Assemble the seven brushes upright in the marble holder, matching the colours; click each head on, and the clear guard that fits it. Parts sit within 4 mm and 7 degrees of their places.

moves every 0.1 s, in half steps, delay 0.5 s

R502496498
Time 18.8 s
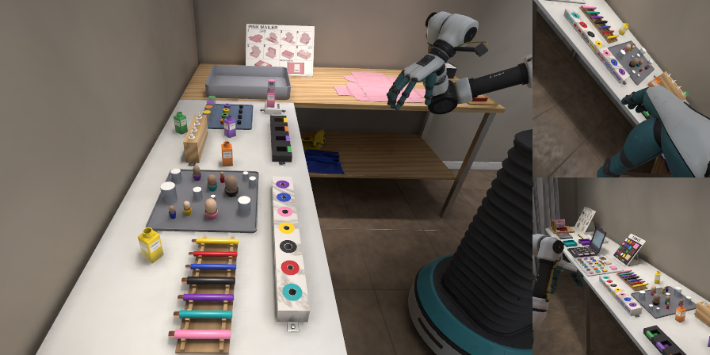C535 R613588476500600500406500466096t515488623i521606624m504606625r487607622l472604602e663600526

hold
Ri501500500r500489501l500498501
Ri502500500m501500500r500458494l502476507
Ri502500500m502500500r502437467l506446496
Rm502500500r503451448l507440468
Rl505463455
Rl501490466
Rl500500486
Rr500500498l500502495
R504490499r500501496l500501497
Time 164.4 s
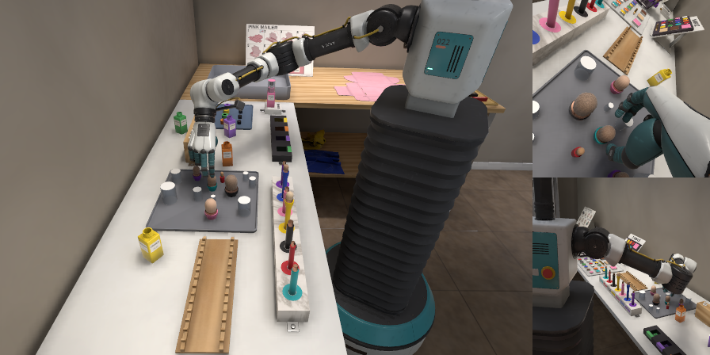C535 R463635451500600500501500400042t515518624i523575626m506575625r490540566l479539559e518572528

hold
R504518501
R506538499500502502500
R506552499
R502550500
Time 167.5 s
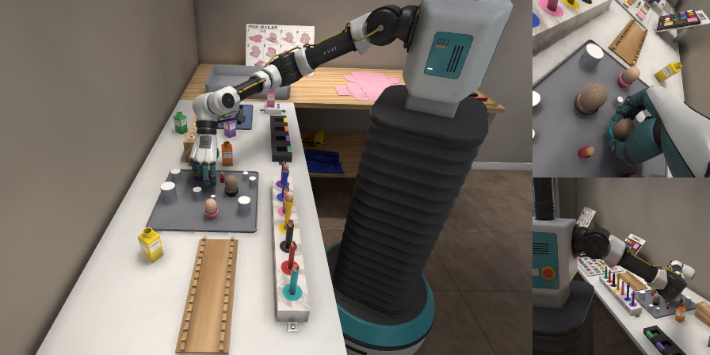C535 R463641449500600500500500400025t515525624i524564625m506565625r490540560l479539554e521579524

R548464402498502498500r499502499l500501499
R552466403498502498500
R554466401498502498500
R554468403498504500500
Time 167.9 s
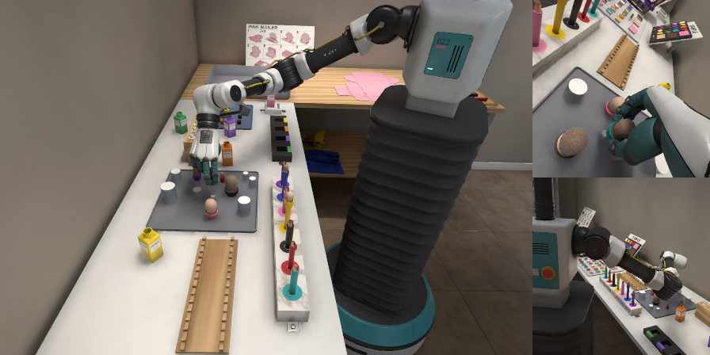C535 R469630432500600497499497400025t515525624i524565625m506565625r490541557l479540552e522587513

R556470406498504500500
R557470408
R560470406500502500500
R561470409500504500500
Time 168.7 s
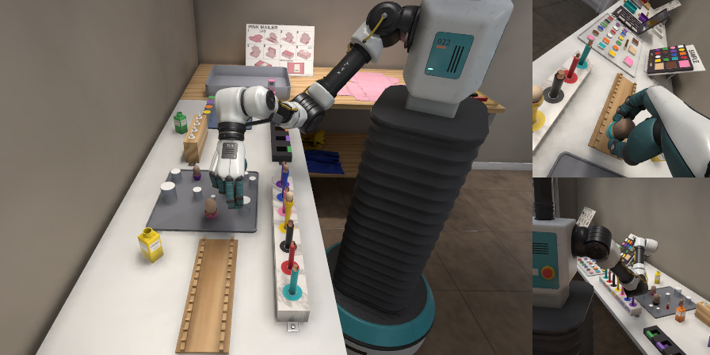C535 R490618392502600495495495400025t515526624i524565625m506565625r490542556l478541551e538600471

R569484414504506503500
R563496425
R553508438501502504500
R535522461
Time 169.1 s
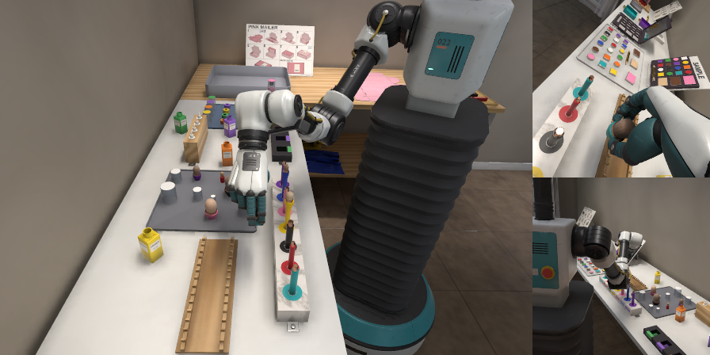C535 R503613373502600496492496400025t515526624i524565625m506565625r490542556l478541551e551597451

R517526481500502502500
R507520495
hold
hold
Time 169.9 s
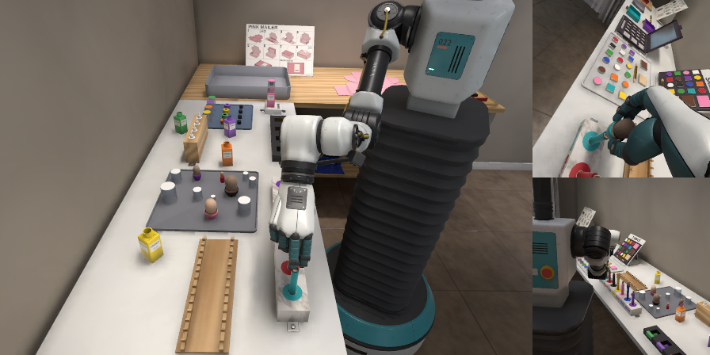C535 R519616352500600498488498401025t515526624i524565625m506565625r490542556l478541551e565592438

R500510500
R502508500
R504508501
R504508501
hold
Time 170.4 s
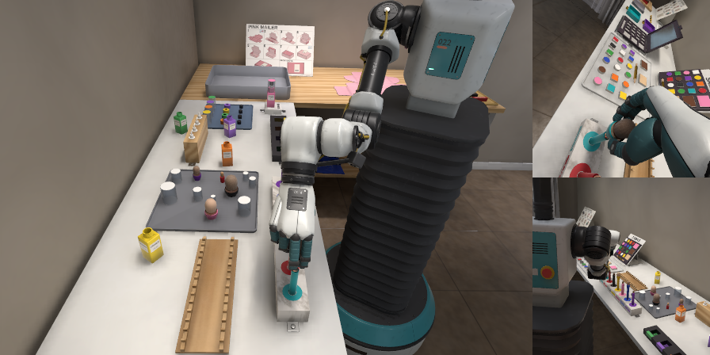C535 R519617352500600498488498401025t515526624i524565625m506565625r490542556l478541551e565592438

hold
hold
R502506500t503527491i498486496m499488495
R502514500t504534487i497482494m499484493
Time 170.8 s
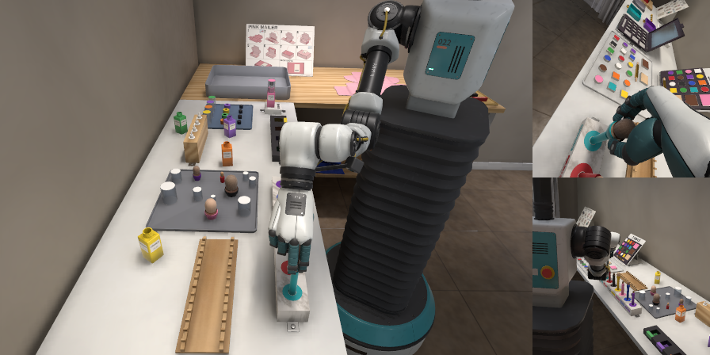C535 R518619352499600498488498401025t515526624i524565625m506565625r490542556l478541551e565592438

R504520503t504534486r500501500
R503524505t504534486i497481494
R503526505
R503528505
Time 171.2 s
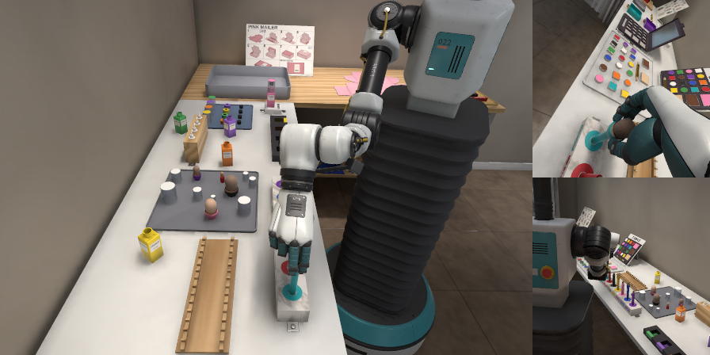C535 R518620351499600498488498401024t515526624i524565625m506565625r490542556l478541551e565592438

R505532505
R505534505504500499500
R503534505
R503532505
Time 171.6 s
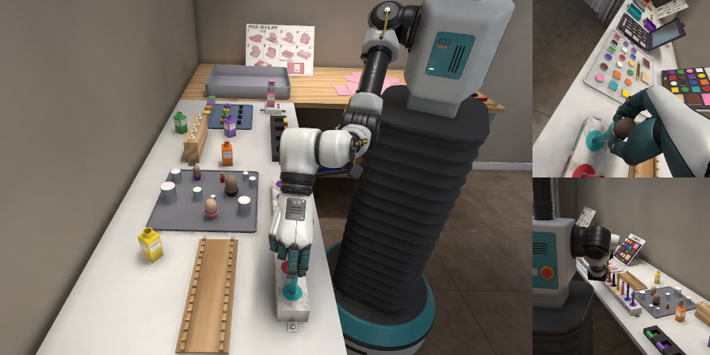C535 R518622351499600497488497401023t515527624i523565626m505565625r490543556l478541551e565593439

R503522505
R504512503
R502506500
R502500500
R504498503
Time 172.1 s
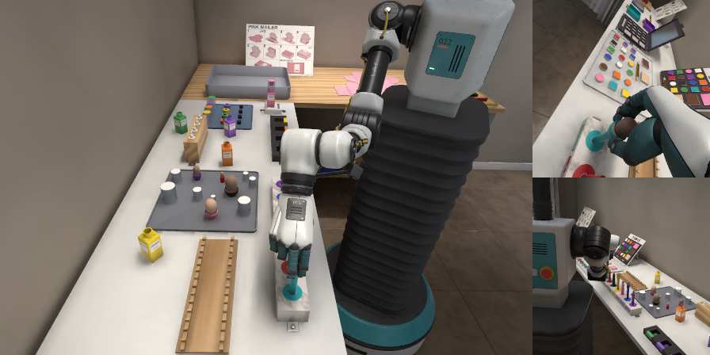C535 R518622351498600497488496401023t515527624i523565626m505565624r490543556l478541551e565593439

hold
R504500503
hold
hold
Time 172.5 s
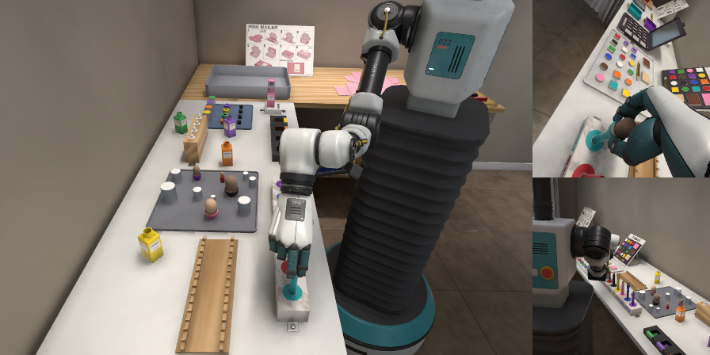C535 R518622351499600498488498401023t516527624i523565626m505565625r490543556l478541551e565592438

Rt501518495i499490497m500492497
Rt500499500i500499500m500499500
Rt500498500i500502500m500502500
Rt500497500i499505500m500504500
Rt500493500i500511500m500511500r500499502l500499501
Rt500493500m501511500r500500504l501497503
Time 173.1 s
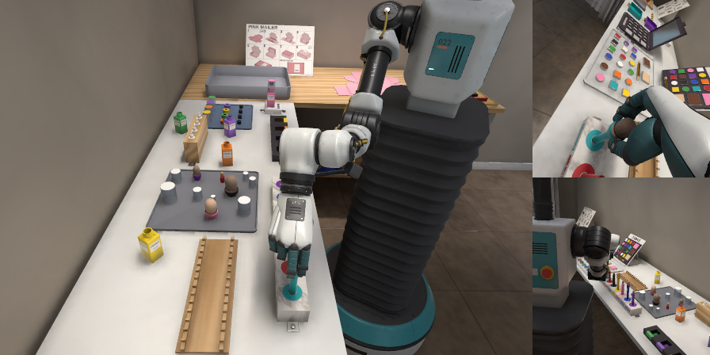C535 R518622351499600498488498401024t515526624i523565626m505565625r490543556l478541551e565593438

Rt500496500i500505499m501505500r500499504l501498505
hold
R504486501t500501500r500497504l500500502
R502472500r500498505l500500502
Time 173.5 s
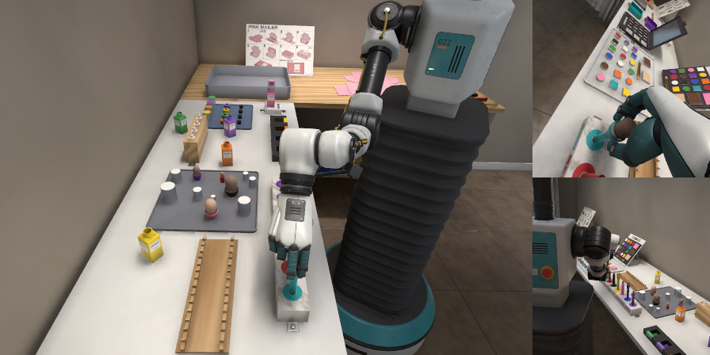C535 R518622352500600499488499401034t515522624i523571626m505570625r490543557l478541551e565593438

R502454500r500498503
R502442500r500500502l501500502
R495436507498498502500
R478438523494498501500r500501501l500500502
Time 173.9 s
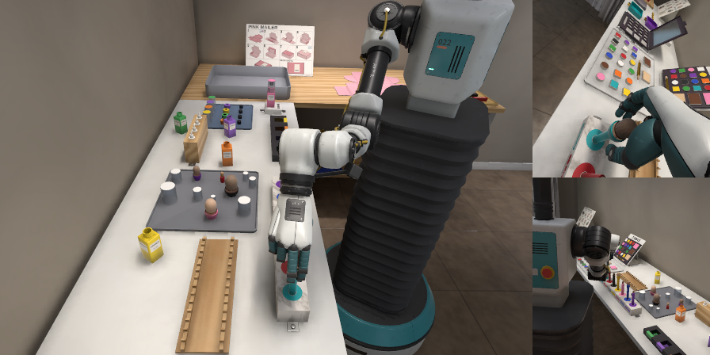C535 R518622352500600499488499401043t515518624i523576625m506575625r490541562l479539556e565593438

R458446544491496505500
R445460564489494506500
R444476570489494508500
R449484567491496509500
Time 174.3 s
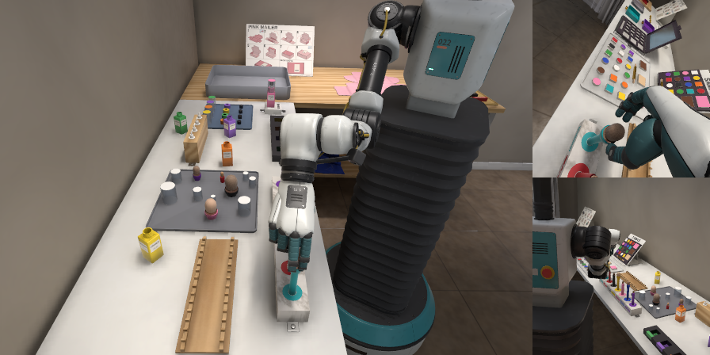C535 R518612352499600498488498401042t515518624i523576625m506575625r490540565l479539558e564590437

R461486553492496509500
R474490538495496507500
R484492526
hold
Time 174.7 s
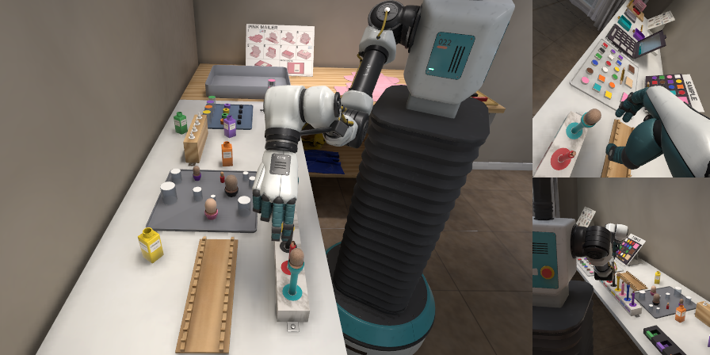C535 R507604363495599490492490401042t515518624i523576625m506575625r490540566l478539559e555594445

hold
hold
B496500500
B484500499
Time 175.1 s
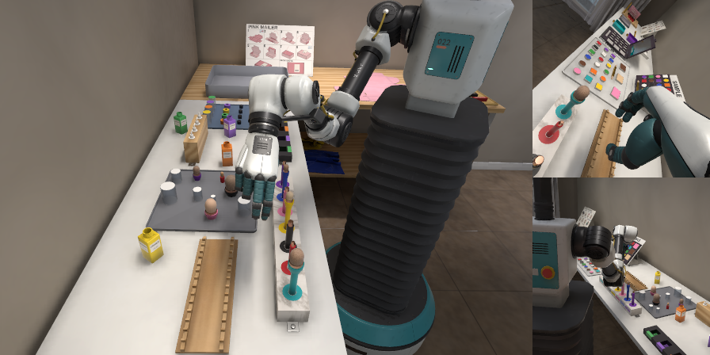C535 R500602371491599486495486401042t515518624i523576625m506575625r490540566l478539559e549597453

B468501498
R508490511498500502500 B456501497
R510488514 B452501496
B454501496
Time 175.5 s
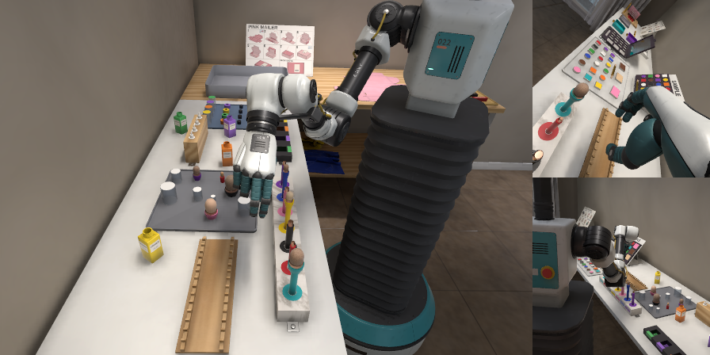C535 R500602372491599486495486401042t515518624i523576625m506575625r490540566l478539559e549597454

B466501497
B482501499
hold
hold
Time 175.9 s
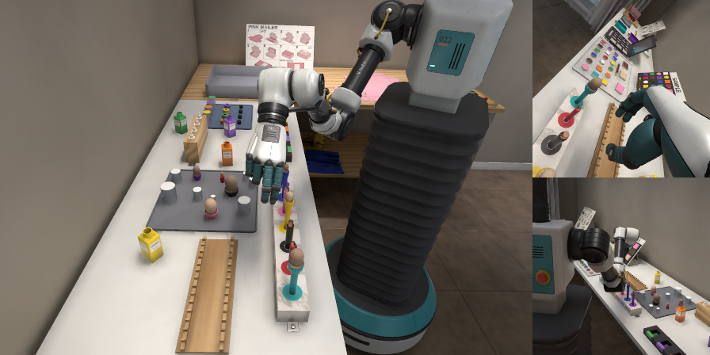C535 R508601389490598486494485401042t515518624i523576625m506575625r490540566l478539559e557598471

hold
hold
hold
hold
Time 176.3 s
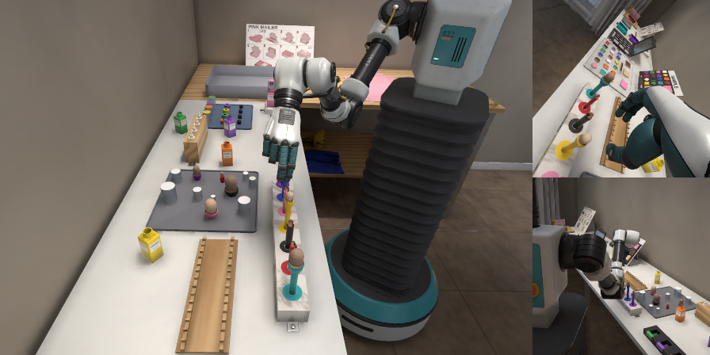C535 R513601398490598486493485401042t515518624i523576625m506575625r490540566l478539559e562597478

hold
hold
hold
hold
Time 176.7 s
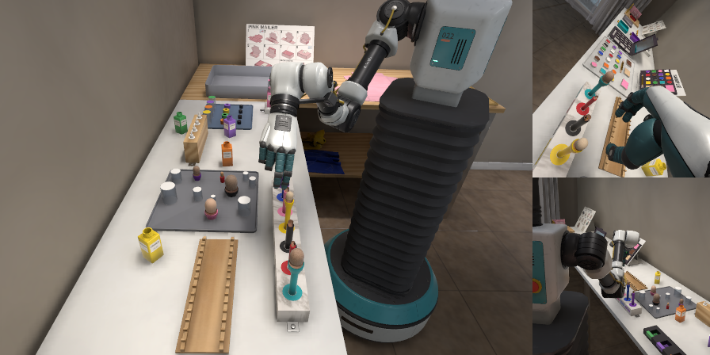C535 R512602396490599486493485401042t515518624i523576625m506575625r490540566l478539559e562598478

R501496504
R494502515t500504500i501491500m500496500
R481512531502500498500
R463522551505500497500t500504500i500496500m500496500
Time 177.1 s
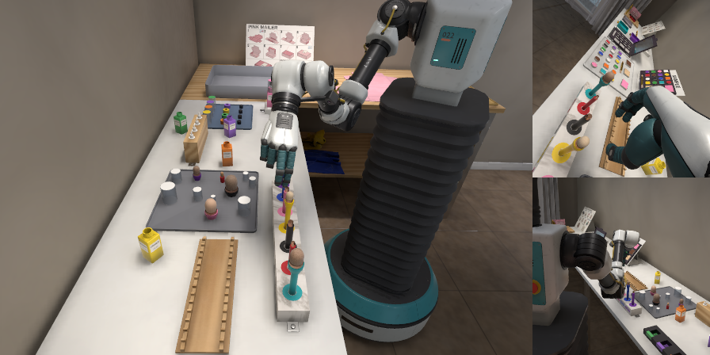C535 R512602396490599486493485401042t515518624i523576625m506575625r490540566l478539559e562597478

R449530567505500497500t500503500i500498500m500496500
R441534580505502497500t500503500m500496500
R439536587507502497500t500503500
R441536590507502495500m500499500
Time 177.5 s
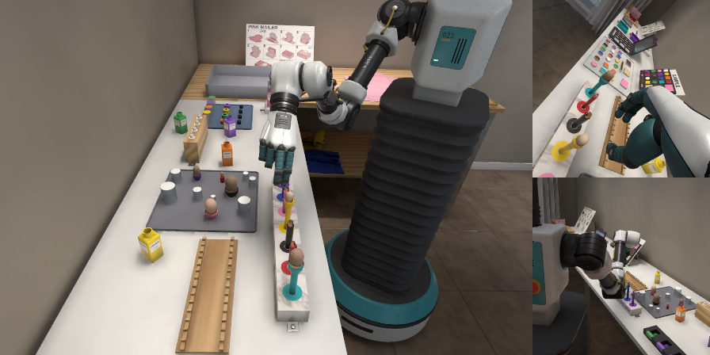C535 R510603399491599486493486401035t515521624i524569625m506572625r490540566l478539559e560598481

R441536590507500495500t501512498i499494499m500495499r500500498l501500499
R443536590507502497500t500504499i499499500m500498500r500500499l501500500
R445534590505502497500t501512497i499494499m500494498r500500498l500501498
R447536593505502497500t499495501i500503501m500502501r500500501l500500501
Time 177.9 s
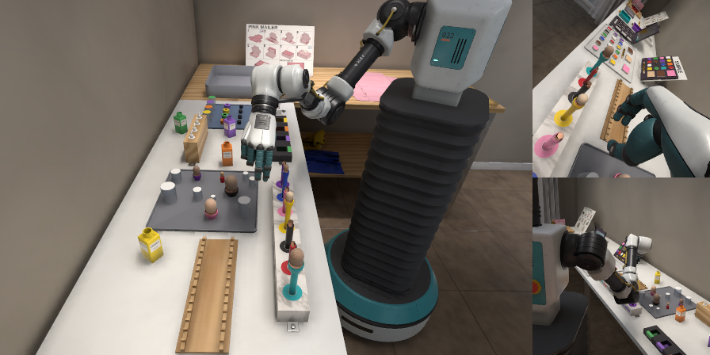C535 R498611415493599490492490401028t515524624i524567625m506568625r490540566l478539559e550598497

R446536595505502497500
R448538595505504497500
R451540591505504497500
R461544581505504497500
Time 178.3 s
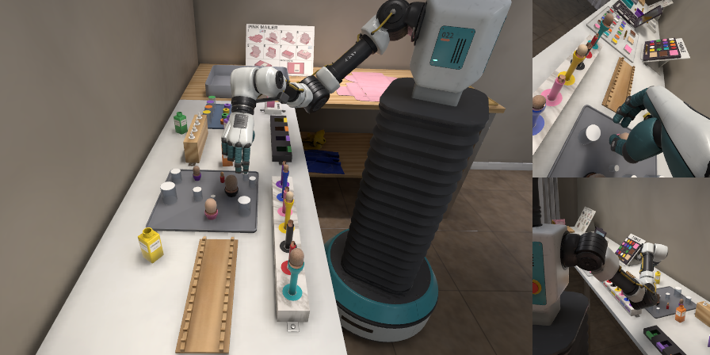C535 R486619433496600495491495401016t516533623i523564625m506564624r490540565l479539558e541595515

R469546566
R483544542
R493536521
R501522506
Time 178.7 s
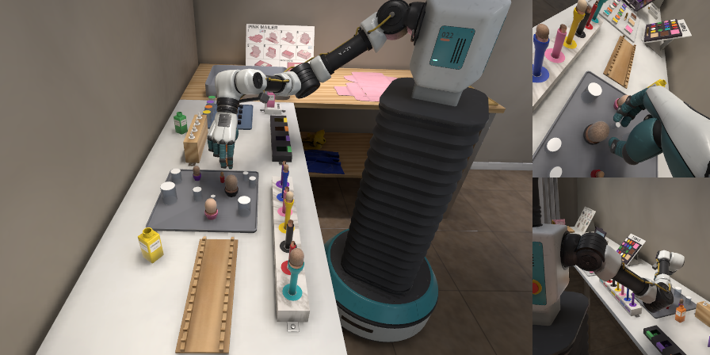C535 R475628452499600498489498401024t515527624i523566626m506567625r490540566l479539560e536588529

hold
hold
hold
R504510501502500500500
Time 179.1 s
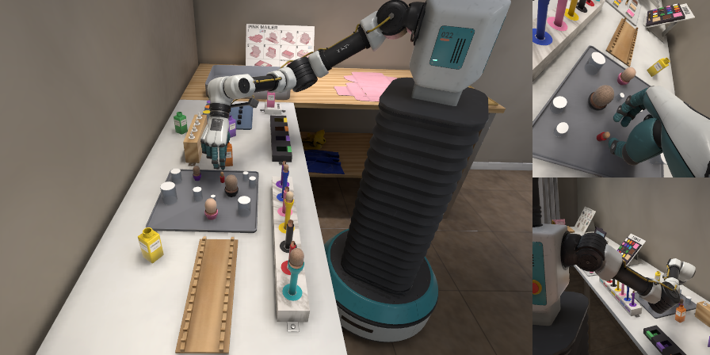C535 R470637462500600499488499401025t515527624i523566626m506567625r490540566l479539560e535587533

R504526499
R504534499
R502532498500502500500
R502524500
R502518500500500500500
